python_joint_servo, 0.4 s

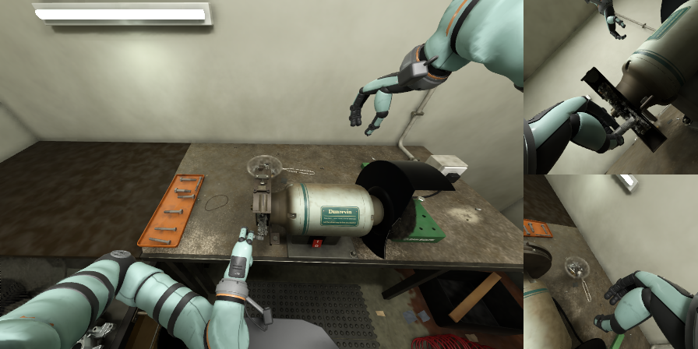R joints 88 75 -45 112 121 -104 75, 455 -203 372, 0 0 -100, 96 30 0, 28, tips 13 19 105, 18 60 106, 3 60 106. L joints 42 30 -95 135 -9 -138 135, 325 43 116, 83 -7 -55, -55 4 -83, 7, tips 12 -29 105, 18 -47 105, 2 -48 105. Torso joints 324. Base. Head 2 40. Camera 102 3 551, 73 2 -68, 3 -100 0
right.servo_j([1.529, 1.314, -0.793, 1.959, 2.106, -1.810, 1.303])
right.gripper.move(0.028)
right.move_thumb(0.013, 0.019, 0.105)
right.move_index(0.018, 0.060, 0.106)
right.move_middle(0.003, 0.060, 0.106)
left.servo_j([0.727, 0.519, -1.654, 2.357, -0.155, -2.415, 2.353])
left.gripper.move(0.007)
left.move_thumb(0.012, -0.029, 0.105)
left.move_index(0.018, -0.047, 0.105)
left.move_middle(0.002, -0.048, 0.105)
torso.move(0.324)
base.move(0.000, 0.000, 0.000)
head.move(0.031, 0.699)

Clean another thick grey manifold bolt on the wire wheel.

right.move_index(0.018, 0.059, 0.106)
left.servo_j([0.727, 0.519, -1.652, 2.356, -0.154, -2.415, 2.353])
left.gripper.move(0.000)
left.move_thumb(0.017, -0.048, 0.098)
left.move_index(0.017, -0.039, 0.102)
left.move_middle(0.003, -0.041, 0.102)
